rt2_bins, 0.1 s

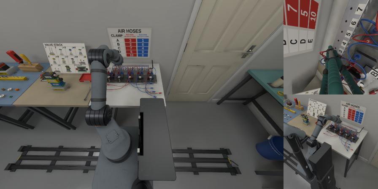R 164 -773 973, 1 -72 -69, -86 35 -37, 15. Base. Head -89 52. Camera -59 94 1548, 1 -62 -79, -100 -1 0

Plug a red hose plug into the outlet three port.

0 128 128 126 128 127 128 255 128 128 128 128 128
